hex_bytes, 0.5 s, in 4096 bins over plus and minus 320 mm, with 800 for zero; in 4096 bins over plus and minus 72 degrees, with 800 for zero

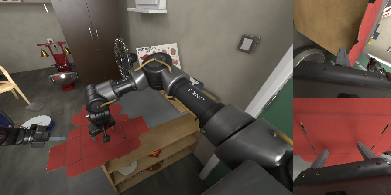R -224 531 377, -20 95 24, -76 1 -65, 92. L -448 568 372, 74 57 35, 52 -82 24, 0. Base. Camera 1417, 0 62 79, 100 0 0

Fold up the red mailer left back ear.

81480786280580180A2A38028C38818097FE7FEFF3800800801
